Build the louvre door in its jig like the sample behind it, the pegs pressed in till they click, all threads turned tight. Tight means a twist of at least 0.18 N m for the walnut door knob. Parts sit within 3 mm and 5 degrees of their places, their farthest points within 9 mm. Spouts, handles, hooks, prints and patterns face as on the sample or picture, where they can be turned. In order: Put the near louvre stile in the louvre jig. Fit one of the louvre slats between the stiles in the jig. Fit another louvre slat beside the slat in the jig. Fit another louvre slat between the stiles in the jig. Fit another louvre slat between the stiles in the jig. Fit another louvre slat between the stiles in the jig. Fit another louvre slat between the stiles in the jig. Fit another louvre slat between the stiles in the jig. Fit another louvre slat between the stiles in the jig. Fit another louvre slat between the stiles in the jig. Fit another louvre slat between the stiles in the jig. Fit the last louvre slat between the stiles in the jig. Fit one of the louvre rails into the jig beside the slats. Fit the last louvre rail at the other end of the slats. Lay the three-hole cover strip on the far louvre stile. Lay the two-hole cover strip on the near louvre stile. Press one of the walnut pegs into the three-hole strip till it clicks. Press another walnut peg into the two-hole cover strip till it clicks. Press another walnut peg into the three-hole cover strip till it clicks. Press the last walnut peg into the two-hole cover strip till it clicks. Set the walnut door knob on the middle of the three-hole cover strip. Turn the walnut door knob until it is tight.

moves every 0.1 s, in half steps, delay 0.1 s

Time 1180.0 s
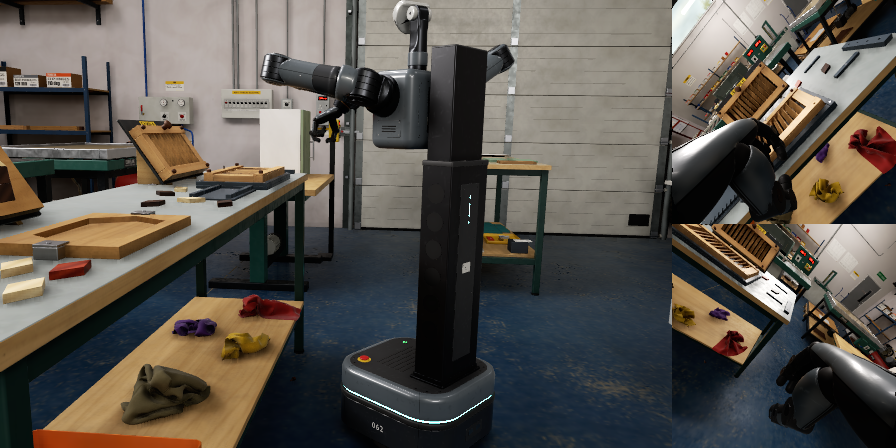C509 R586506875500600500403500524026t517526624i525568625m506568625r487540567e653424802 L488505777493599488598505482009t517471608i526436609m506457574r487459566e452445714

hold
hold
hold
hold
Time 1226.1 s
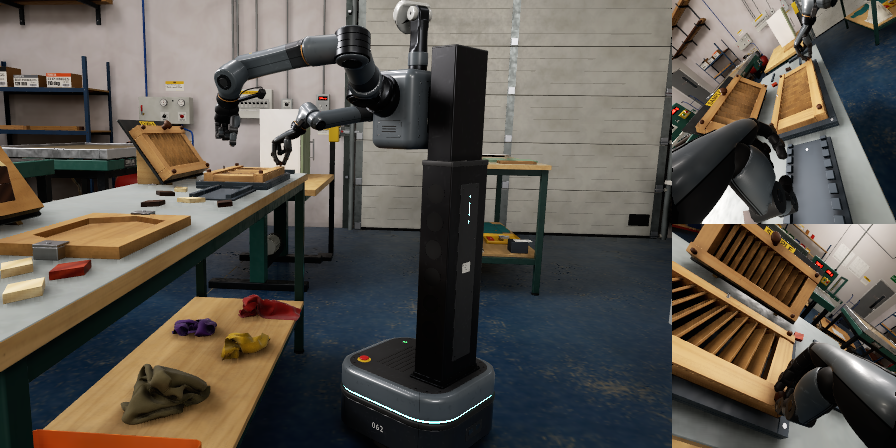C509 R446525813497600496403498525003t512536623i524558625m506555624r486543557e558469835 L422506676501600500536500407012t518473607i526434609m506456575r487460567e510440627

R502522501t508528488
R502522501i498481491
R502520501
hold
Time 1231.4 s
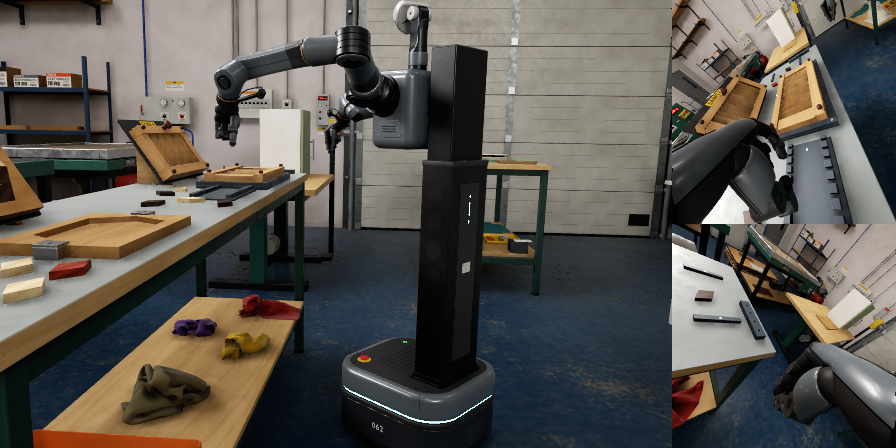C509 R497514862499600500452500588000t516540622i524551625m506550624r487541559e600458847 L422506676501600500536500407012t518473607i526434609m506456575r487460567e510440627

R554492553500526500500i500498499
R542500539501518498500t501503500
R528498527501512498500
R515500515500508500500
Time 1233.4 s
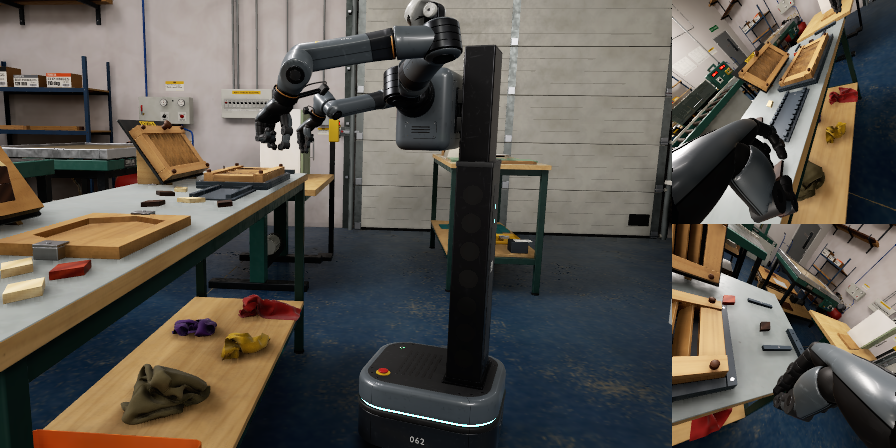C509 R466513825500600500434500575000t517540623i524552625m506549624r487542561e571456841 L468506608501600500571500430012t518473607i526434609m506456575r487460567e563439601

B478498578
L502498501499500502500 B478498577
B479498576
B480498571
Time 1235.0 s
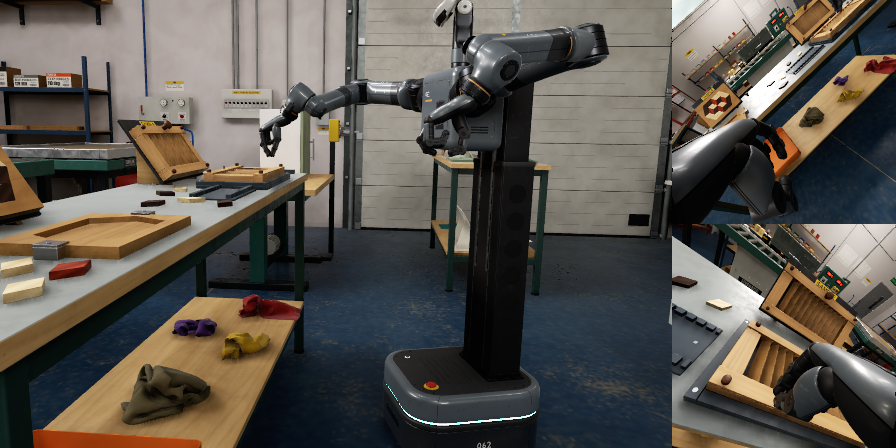C509 R443513740500600499404500528000t517540623i524552625m506549624r487542561e524456808 L559506558500600500598500478012t518473607i526434609m506456575r487460567e649440603

L500502496e497492501 B531501546
Le496490500 B536502556
R497502497 B541502564
L501500498 B546503569
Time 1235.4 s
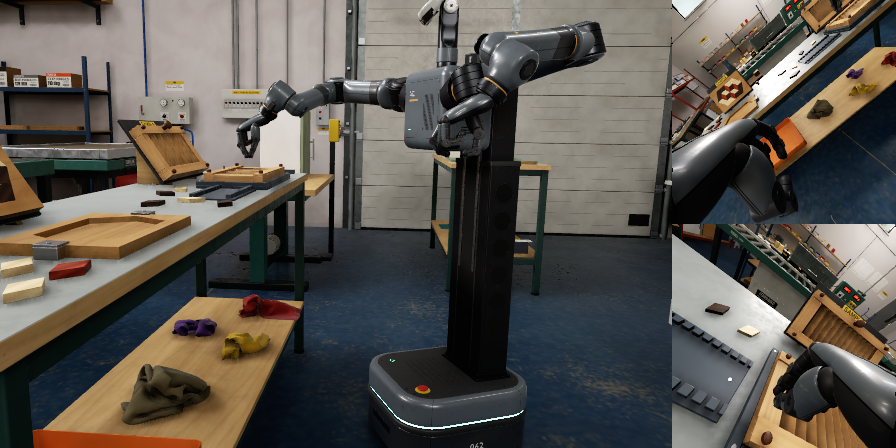C509 R427513714500600499401500515000t517540623i524552625m506549624r487542561e500456794 L566506548500600500600500491012t518473607i526434609m506456575r487460567e649439606

R499500497 B551504574
L501502498 B554505579
R500502496 B556505580
B559505582
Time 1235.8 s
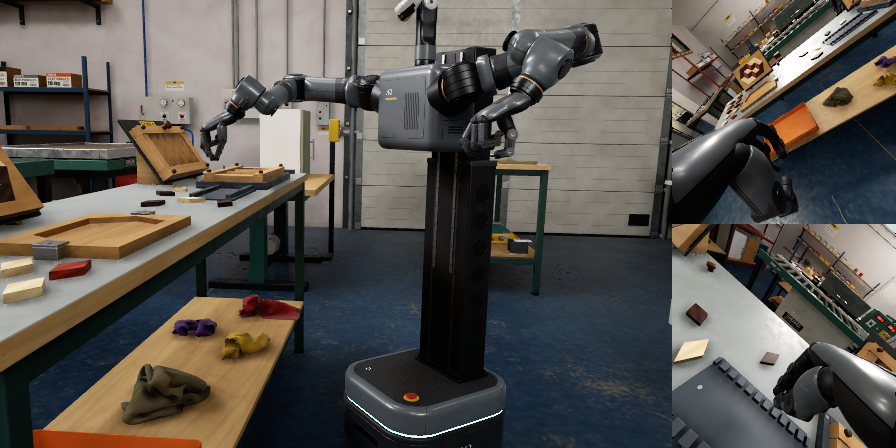C509 R409513668500600499400500493000t517540623i524552625m506549624r487542561e464456763 L581506536500600500599500513012t518473607i526434609m506456575r487460567e649439610

B559506582
B559506582
B558506579
B556505574
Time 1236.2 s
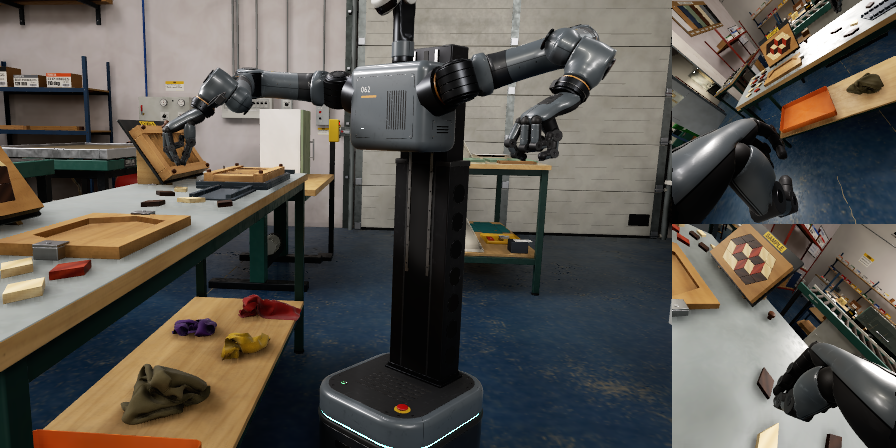C509 R401513610500600500405500468000t517540623i524552625m506549624r487542561e431456716 L601506527500600500593500538012t518473607i526434609m506456575r487460567e648439615

B553505570
B550504565
R501498503 B546504559
B541503553
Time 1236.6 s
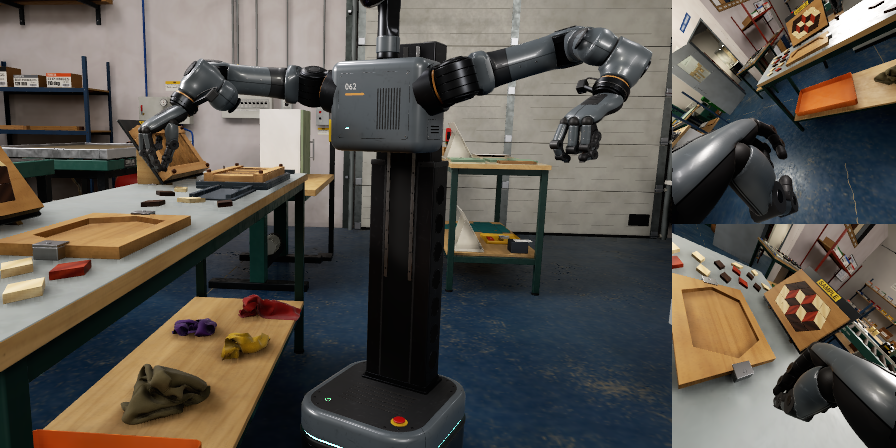C509 R406513560500600500414500449000t517540623i524552625m506549624r487542561e412456669 L618506522500600500582500557012t518473607i526434609m506456575r487460567e646439619

L500500500 B535503546
B528502537
R500498504 L501498503 B522502527
R500496506 B515502518
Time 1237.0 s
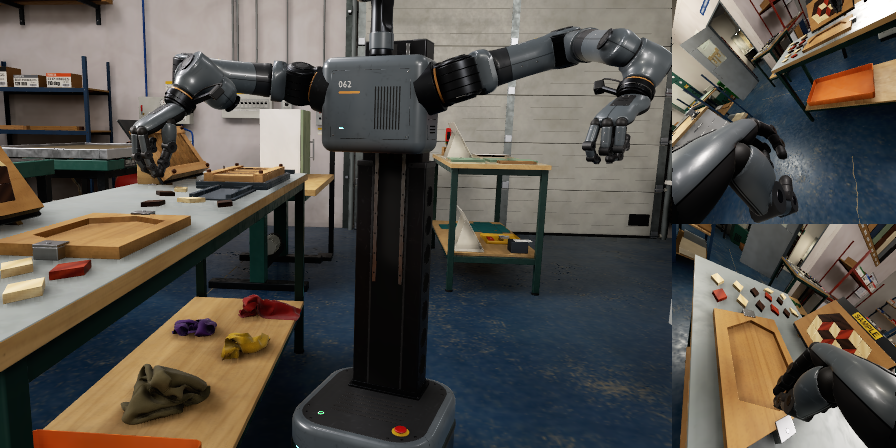C509 R414513529500600500422500437000t517540623i524552625m506549624r487542561e405456635 L630506520500600500574500568012t518473607i526434609m506456575r487460567e644439621

R498498506 B508502509
R498498506 L497498501e503508499
Le503508499
hold
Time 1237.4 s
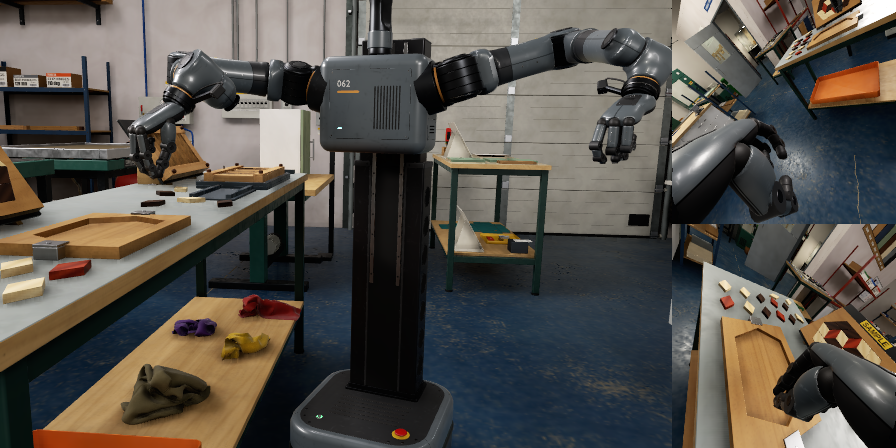C509 R415513525500600500423500436000t517540623i524552625m506549624r487542561e403456627 L632506519500600500572500569012t518473607i526434609m506456575r487460567e643439620

hold
hold
L500500500
hold
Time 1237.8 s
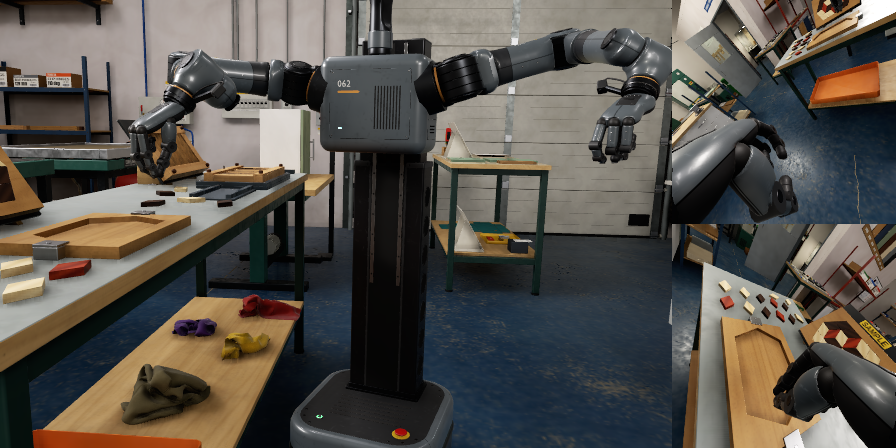C509 R416513524500600500424500436000t517540623i524552625m506549624r487542561e403456627 L632506520500600500572500569012t518473607i526434609m506456575r487460567e643440620

hold
hold
hold
R483500510500506500500t500501499i500499499m500502500 B500500500
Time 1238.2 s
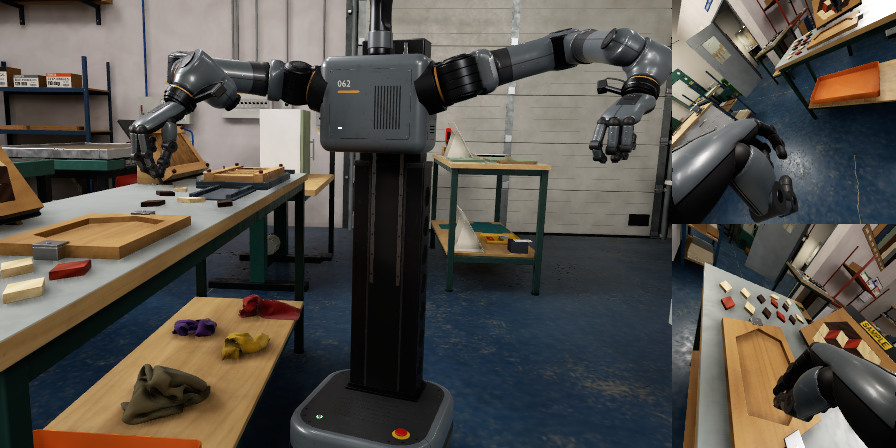C509 R416513524500600500424500435000t517540623i524552625m506549624r487542561e404456627 L632506520500600500572500569012t518473607i526434609m506456575r487460567e643440621

R463500522500514500500t500492500i501509501m500512501r500499502
R441500534500522500500t500480501i502521501m500523502r500499505
R422498543500528500500t500476501i502524501m500525501r500499505
R412498550500532500500t500482500i502519499m500518500
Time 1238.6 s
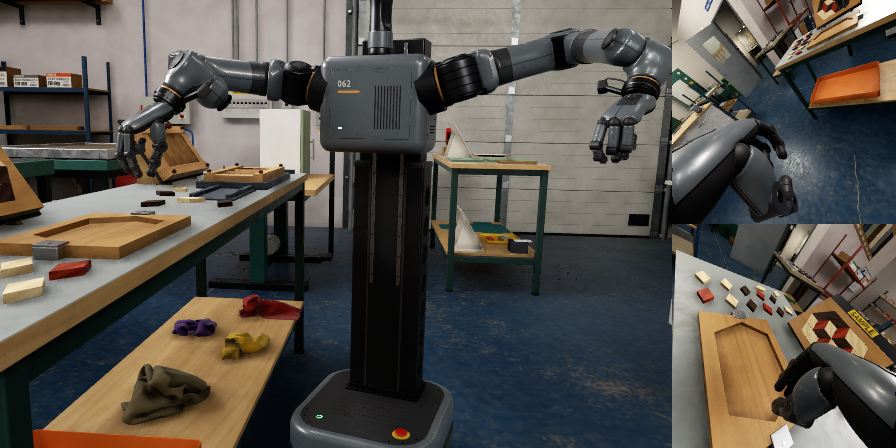C509 R406513529500600500416500445019t517529624i525564626m506565625r487540564e403455631 L632506520500600500572500569012t518473607i526434609m506456575r487460567e643440621

R411500554500534500500m500509499r500500502
R410500556500534500500
R412500557500534500500i500501500e501480535
R411500558502536501500
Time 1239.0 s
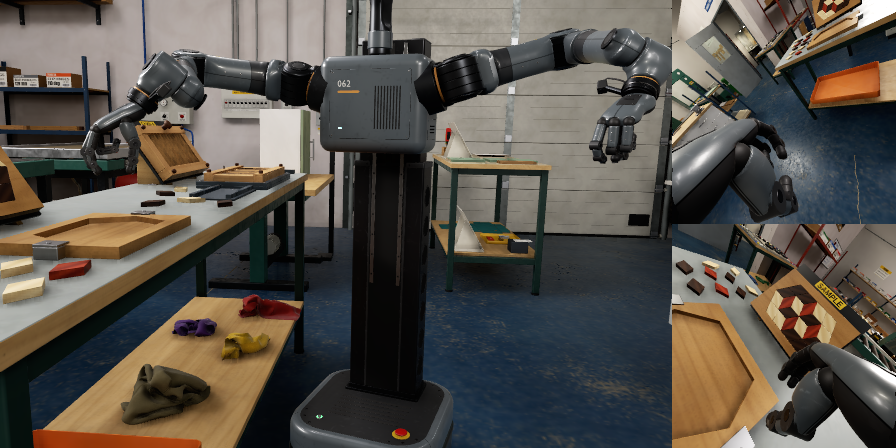C509 R387513541501600499405500468045t517516624i526578624m506578625r487540567e402453640 L632506520500600500572500569012t518473607i526434609m506456575r487460567e643440621

R412500557502536501500
R409502553500536500500
R406500550500536500500
R404500545502536501500
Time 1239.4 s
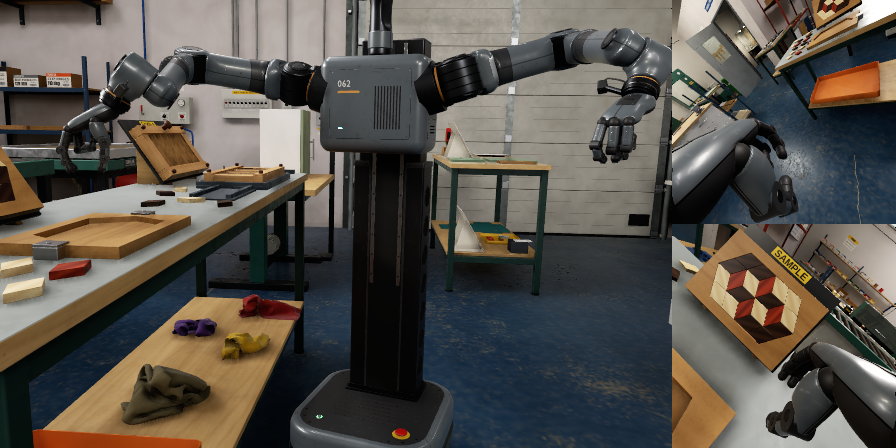C509 R367513553501600500400501495046t517516623i526578625m506578625r487540567e402451645 L632506520500600500572500569012t518473607i526434609m506456575r487460567e643440621

R402500538502534501500
R402498527499532502500
R407500520499530502500
R420510515499526502500
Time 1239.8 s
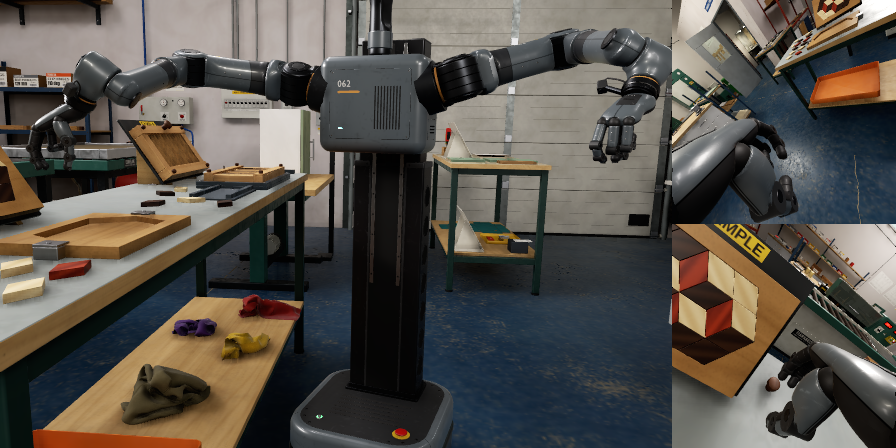C509 R346513561501600500402501520046t517516623i526578625m506578625r487540567e402453643 L632506520500600500572500569012t518473607i526434609m506456575r487460567e643440621

R437522506499520502500e502520460
R462538504502512501500e503514467
R485546500e501518481
R498542499499500502500e500518496
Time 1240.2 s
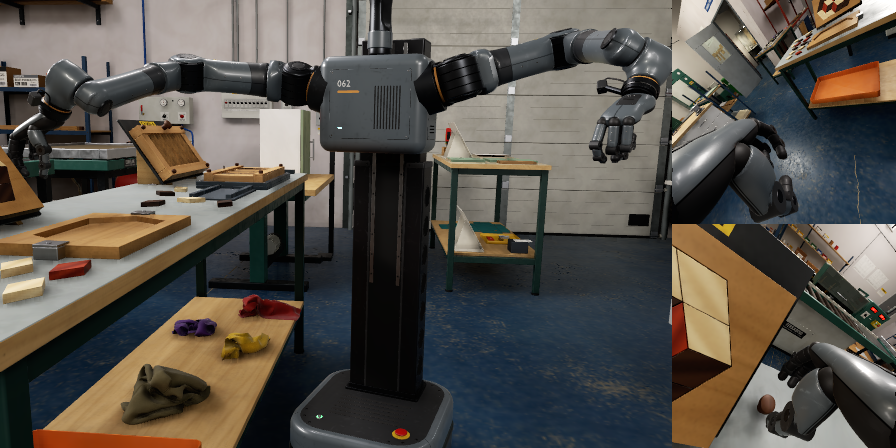C509 R334519562501600501406501533046t517516623i526578625m506578625r487540567e402457634 L632506520500600500572500569012t518473607i526434609m506456575r487460567e643440621

R500528500
R500514500
hold
hold
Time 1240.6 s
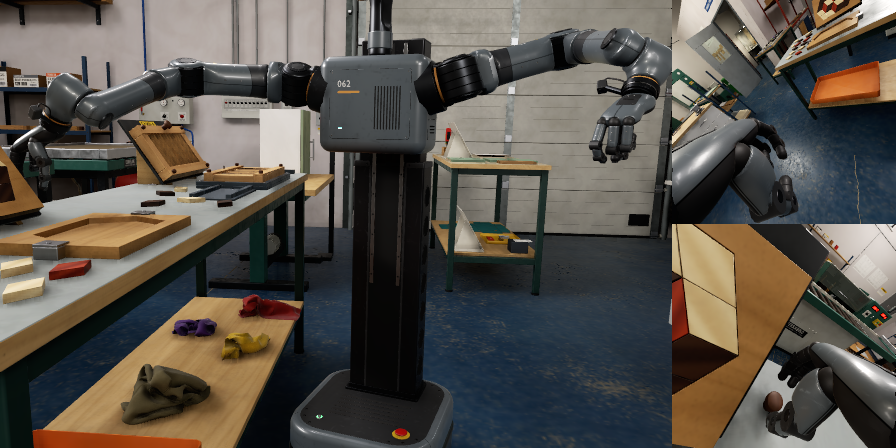C509 R334525562500600500405500533046t517516623i526578625m506578625r487540567e402460633 L632506520500600500572500569012t518473607i526434609m506456575r487460567e643440621

hold
R494514508
R489530517
R489538515
R494536508
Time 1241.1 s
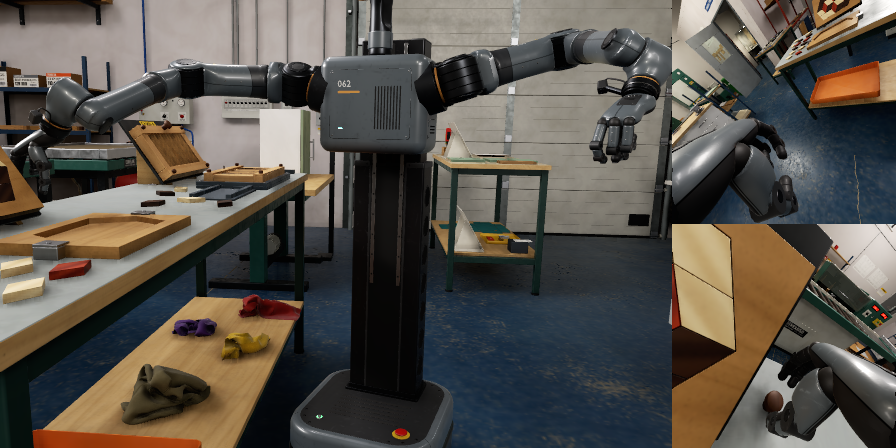C509 R333528564500600500405500533046t517516623i526578625m506578625r487540567e402461634 L632506520500600500572500569012t518473607i526434609m506456575r487460567e643440621

R498528504
R499522502
R500512500
hold
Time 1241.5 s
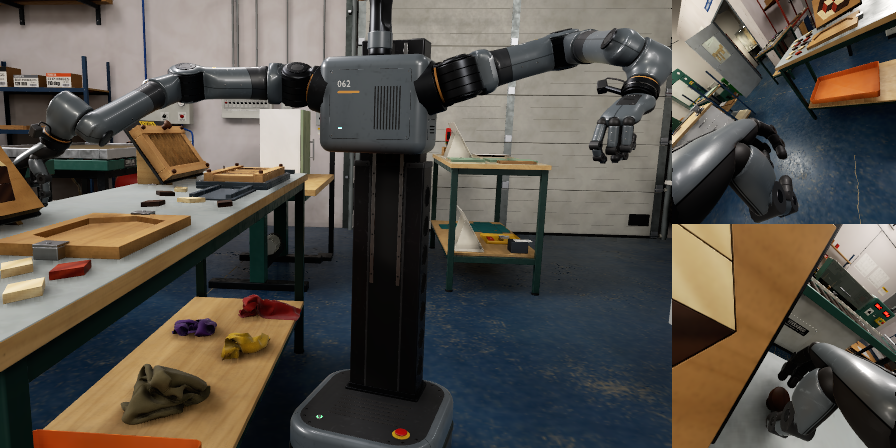C509 R332534565500600500405500533046t517516623i526578625m506578625r487540567e402463634 L632506520500600500572500569012t518473607i526434609m506456575r487460567e643440621

hold
Rt500503500i500497500m500497500
Rt500505500i500495500m500495500
Rt500505500m500495500
Rt500505500i500495500m500495500
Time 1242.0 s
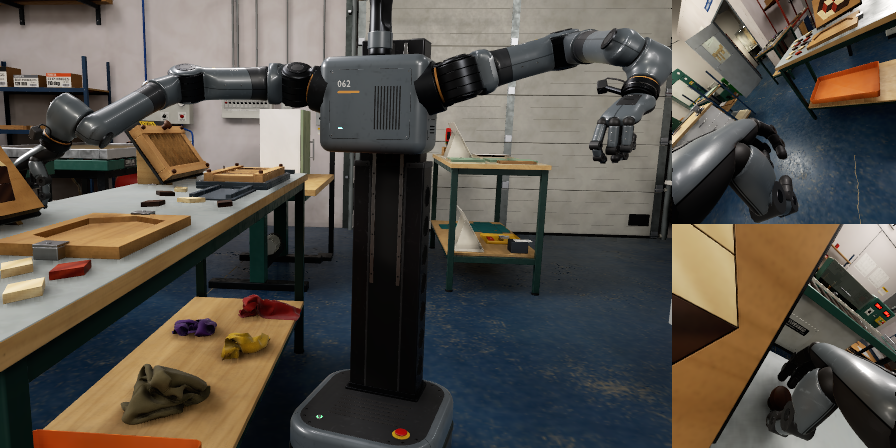C509 R332535565500600500405500532044t517517624i526577625m506577625r487540567e402464634 L632506520500600500572500569012t518473607i526434609m506456575r487460567e643440621

Rt500504500i500495500m500495500
Rt500504500i500495500m500495500
Rt500504500i500495500m500495500
Rt500504500i500495500m500495500
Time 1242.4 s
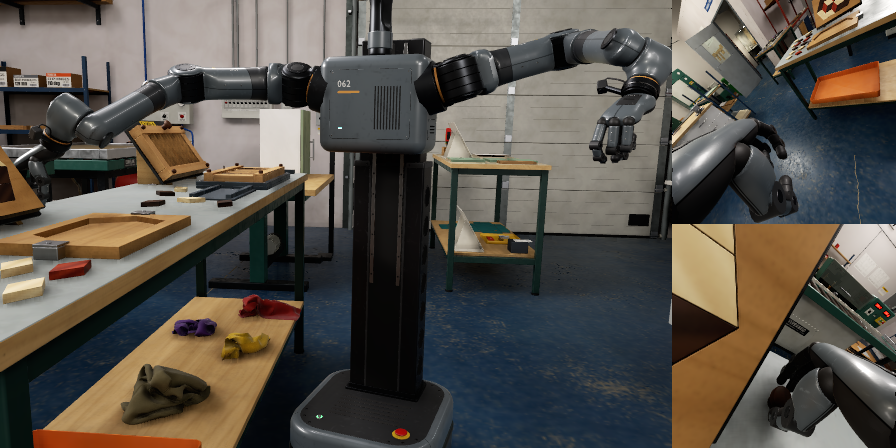C509 R332535565500600500405500532032t517522624i526570625m506570625r487540567e402464634 L632506520500600500572500569012t518473607i526434609m506456575r487460567e643440621

Rt500504500i500495500m500495500
Rt500499500i500495500m500500499
Rt500506499i500498499m500498499r500500499
Rt501517496i500494498m500493497r500500497
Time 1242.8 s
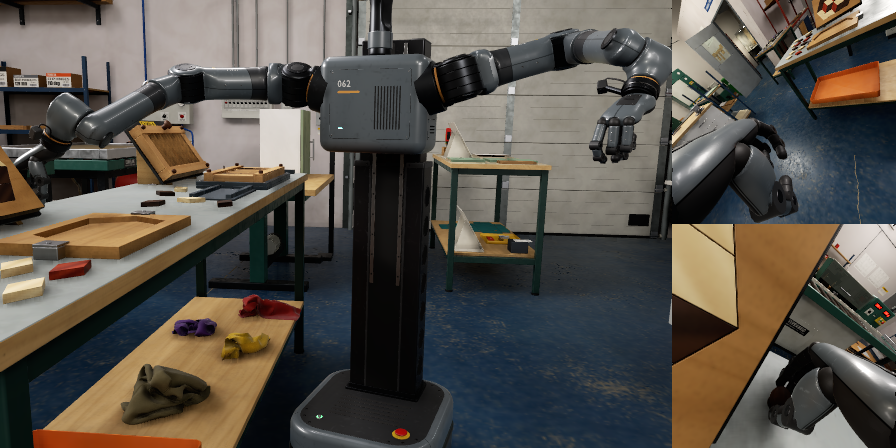C509 R332535565500600500405500532025t517524624i525565625m506566625r487540567e402464634 L632506520500600500572500569012t518473607i526434609m506456575r487460567e643440621

Rt502525493i499491497m500490497
Rt502519495i499492498m500491497r500500497
R500498500i499491498m500490497r500500497
R500488500t502518495i499490497m500489496r500500497
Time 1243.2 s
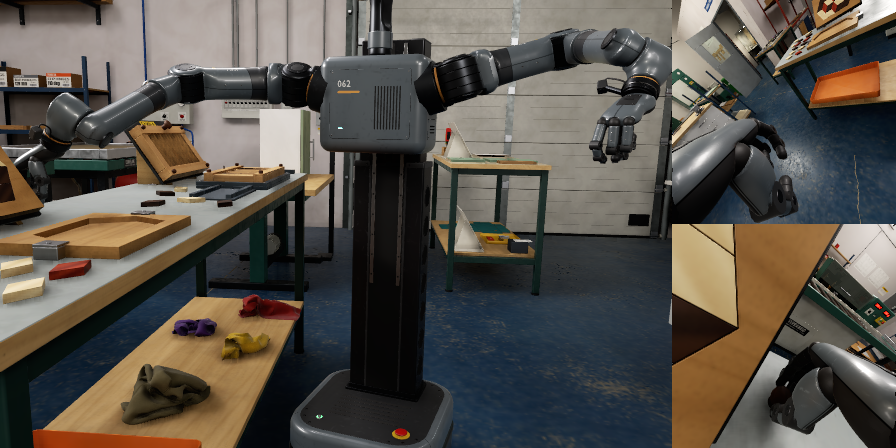C509 R332535565500600500405500532022t517527623i525565625m506566624r487540564e402464634 L632506520500600500572500569012t518473607i526434609m506456575r487460567e643440621

R500472500r500500497
R502450501t502520494r500500497
R501434503
R504430506500496500500t502521494m500489496r500501497
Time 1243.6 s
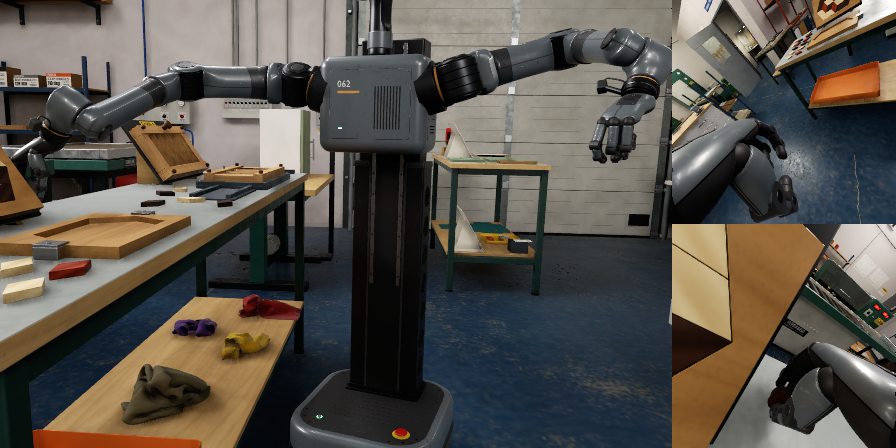C509 R332529565500600500405500532022t517526624i525565624m506565625r487540560e402461635 L632506520500600500572500569012t518473607i526434609m506456575r487460567e643440621

R509436510500490500500
R518454518502480501500t503521493i499490497
R524474525500472500500t503522493m500488495r500501499
R528488531500466500500
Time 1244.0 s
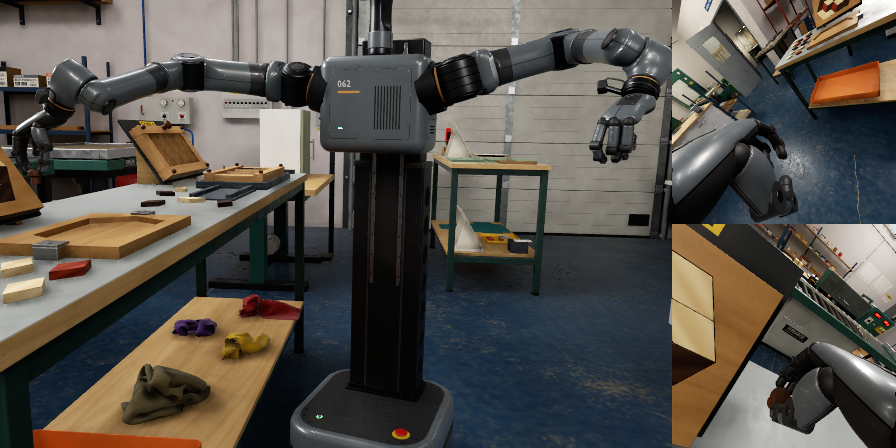C509 R334515567499600500403499525021t517527623i525564624m506565625r487541557e402455642 L632506520500600500572500569012t518473607i526434609m506456575r487460567e643440621

R532494533501464498500t503524492i499489497m500487495r500501499
R534496533501464498500t503525491i499488496m500486494
R534496533500464500500
R534496533500464500500
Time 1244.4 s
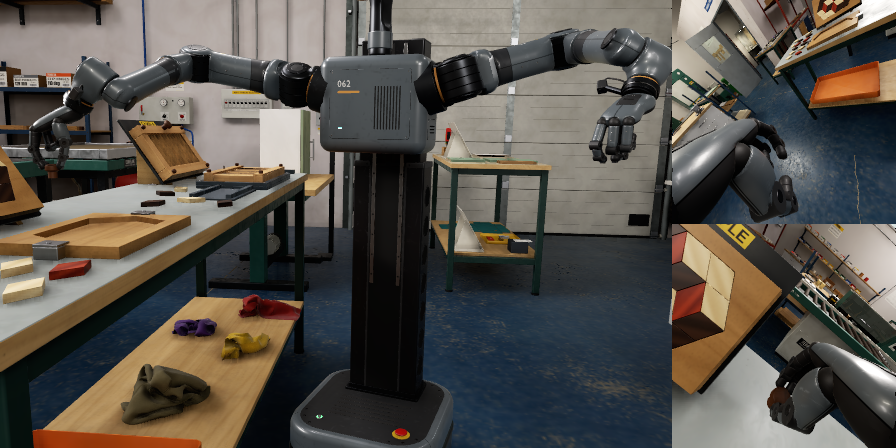C509 R341514574500600500400500499021t517527623i525564624m506565625r486542556e404447657 L632506520500600500572500569012t518473607i526434609m506456575r487460567e643440621

R531496535501464498500
R531496535501464498500
R534496533500464500500
R534496533498464499500
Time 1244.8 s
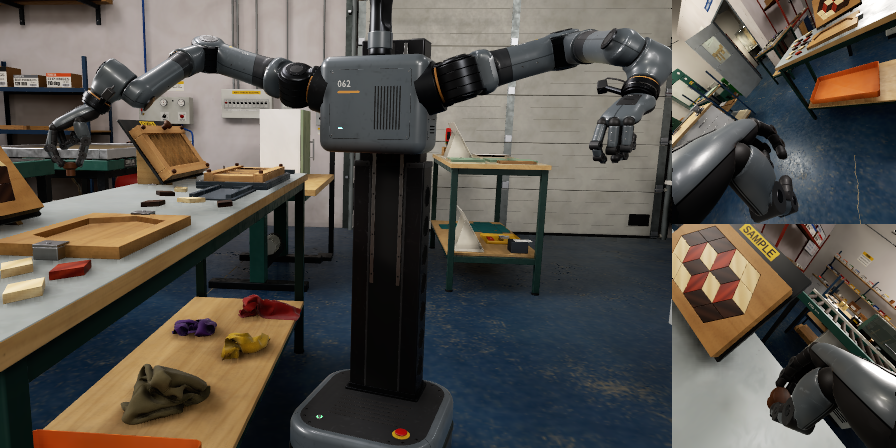C509 R348513582500600501404500472021t517527623i525564624m506565624r486543556e410439668 L632506520500600500572500569012t518473607i526434609m506456575r487460567e643440621

R532496533500464500500
R532496533500464500500e532478539
R532496533501462498500
R532496533501462498500
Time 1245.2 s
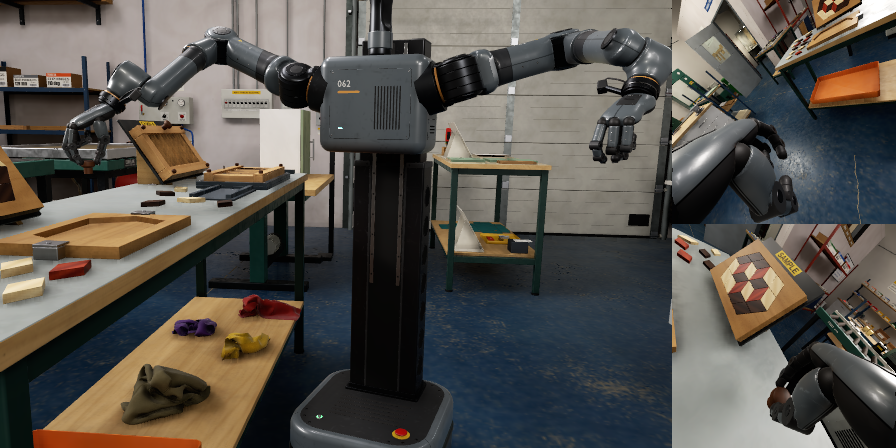C509 R356512589499600500416499446021t517527623i525564624m506565624r486543556e417433678 L632506520500600500572500569012t518473607i526434609m506456575r487460567e643440621

R533496535501464498500
R534496533500464500500
R532496533500464500500
R528496531500466500500
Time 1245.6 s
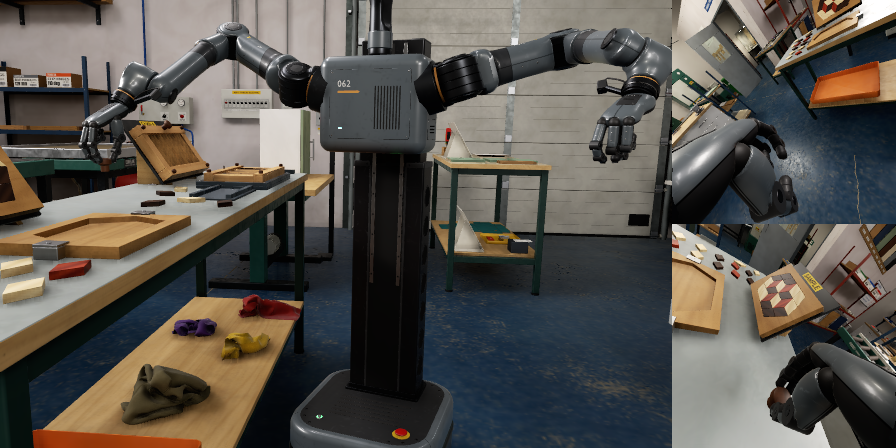C509 R363511596500600500434500425021t517527623i525564624m506565624r486543556e424428684 L632506520500600500572500569012t518473607i526434609m506456575r487460567e643440621

R527496529501468498500
R525498523501472498500
R521498517500478500500
R514500514502484501500
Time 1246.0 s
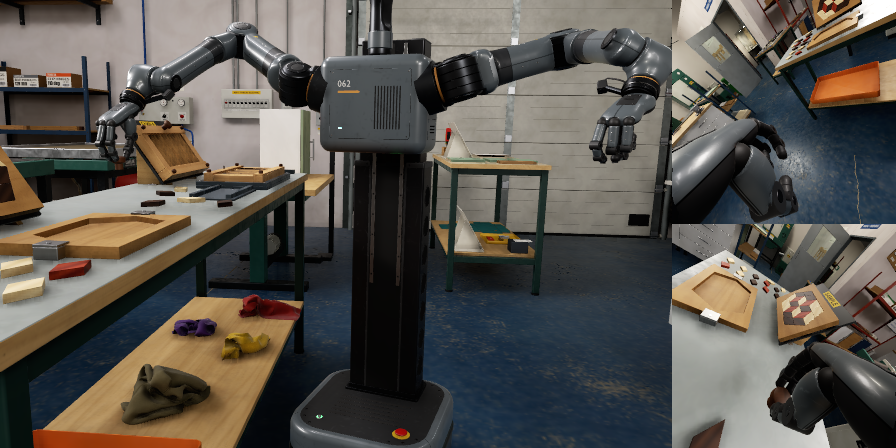C509 R369510602500600499453499412021t517527623i525564624m506565624r486543556e430428690 L632506520500600500572500569012t518473607i526434609m506456575r487460567e643440621

R509500510503490499500
R505500504501494498500
hold
R500498500500500500500
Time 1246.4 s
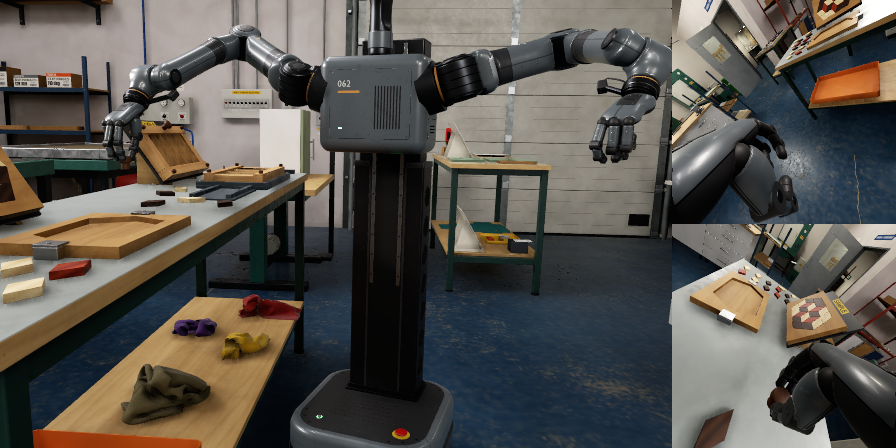C509 R371510604500600500461500408021t517527623i525564624m506565624r486543556e431429692 L632506520500600500572500569012t518473607i526434609m506456575r487460567e643440621

hold
R500500500 B500500499
B497500493
B493500482
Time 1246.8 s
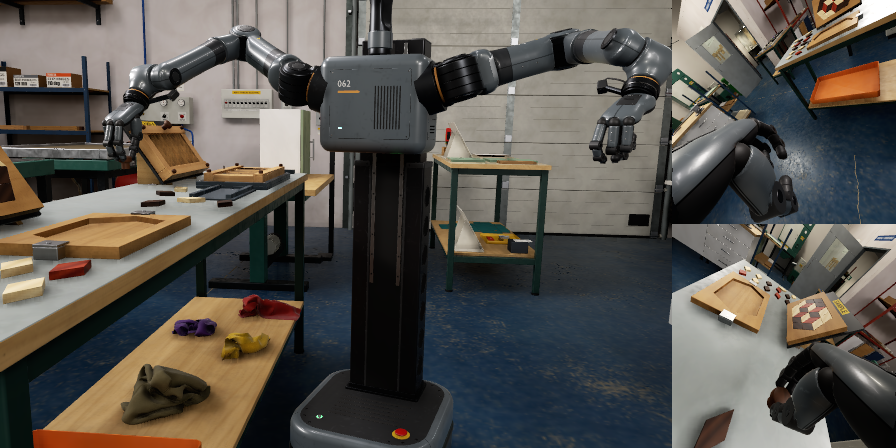C509 R371510605500600500461500408021t517527623i525564624m506565625r486543556e431429692 L632506520500600500572500569012t518473607i526434609m506456575r487460567e643440621

R498498504 B488500467
R500498506 L498498504 B484501455
R500498506 L497498501 B480501445
R500500504 B476501437
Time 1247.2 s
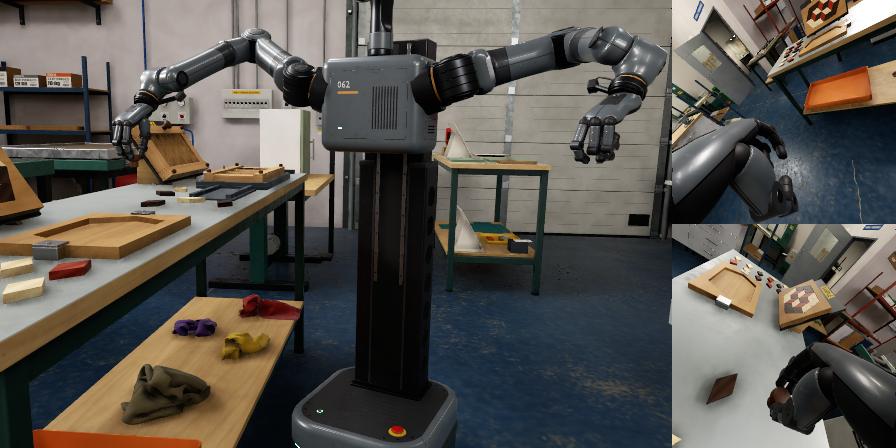C509 R370510628500600500451500413021t517527623i525564624m506565624r486543556e437429705 L620506515500600500579500561012t518473607i526434609m506456575r487460567e643440615

B474502432
B473502427
R501498503 B472502425
L500500500 B472502427
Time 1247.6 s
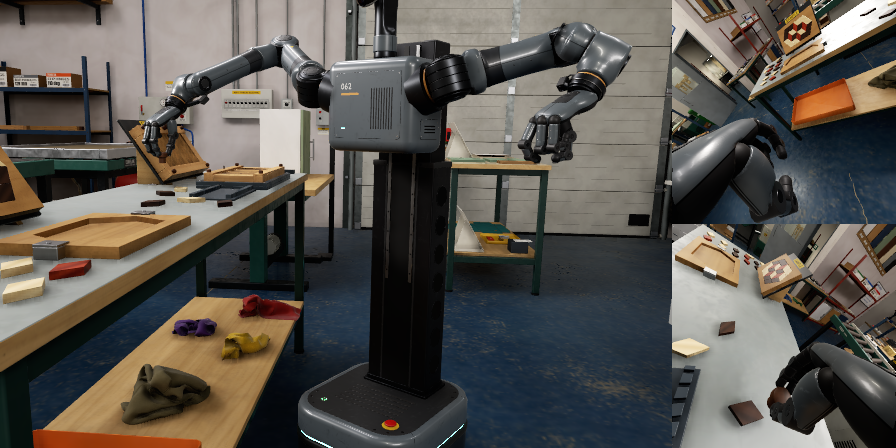C509 R375510674500600500433500425021t517527623i525564624m506565624r486543556e457429734 L595506510500600500590500543012t518473607i526434609m506456575r487460567e639440603

L500500500 B473502429
B475502434
R501500498 B478501441
B481501451
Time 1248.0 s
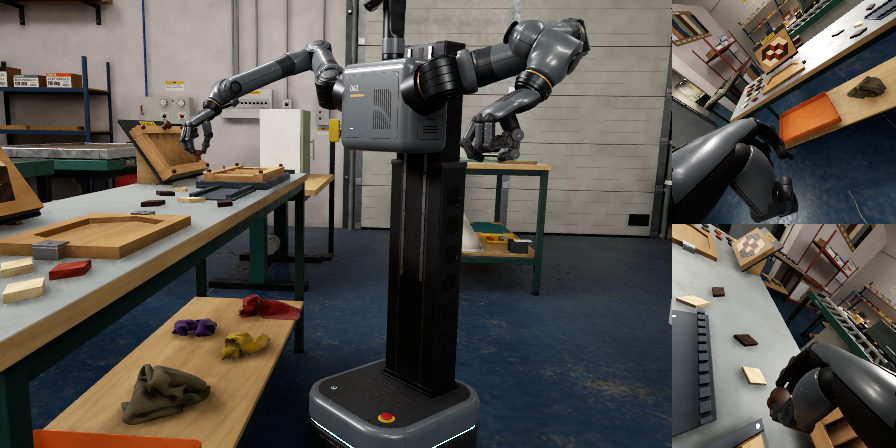C509 R391510717500600500419500441021t517527623i525564624m506565624r486543556e484429759 L571506510500600500597500522012t518473607i526434609m506456575r487460567e633440591

Rt502524492m500485493 L501502498 B485501461
R500500496 B490501472
R498500495 L501500498 B495500486
R496500494 L501500498
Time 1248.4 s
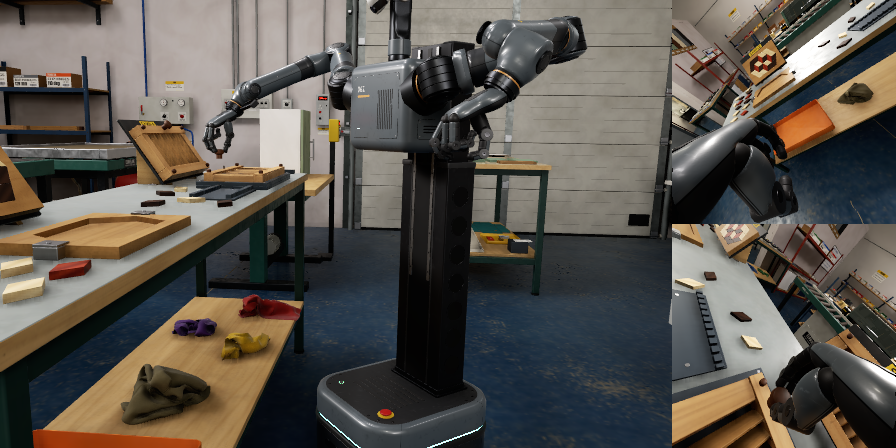C509 R402510737500600500413500450021t516527623i525564624m506565624r486543556e502429770 L559506512500600500599500512012t518473607i526434609m506456575r487460567e629440585

hold
hold
hold
L502500501
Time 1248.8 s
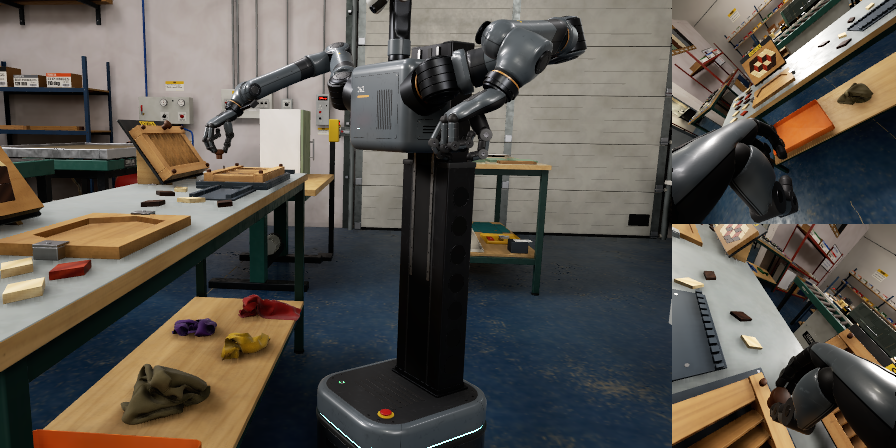C509 R401510736500600500413500450021t516527623i525564624m506565624r486543556e502429770 L559506512500600500599500512012t518473607i526434609m506456575r487460567e629440586

hold
hold
hold
hold
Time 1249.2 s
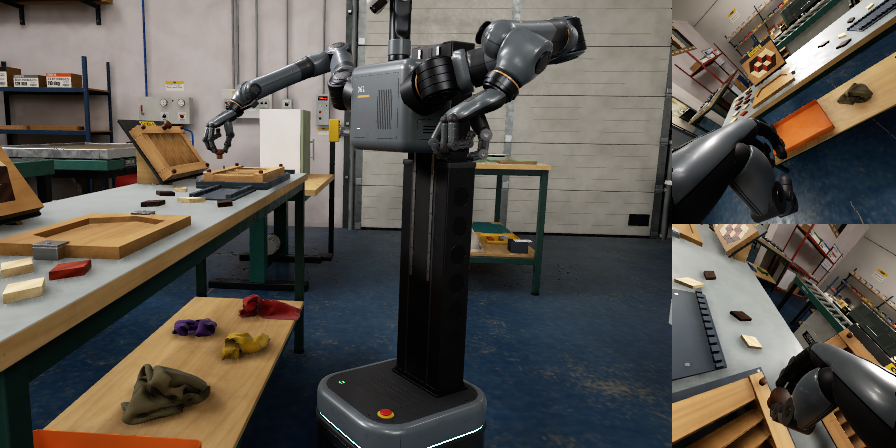C509 R402510736500600500413500450021t516527623i525564624m506565624r486543556e502429770 L559506512500600500599500512012t518473607i526434609m506456575r487460567e629440585

hold
R500500506500494500500
R499500513500484500500
R498500521500474500500
R497500527500468500500
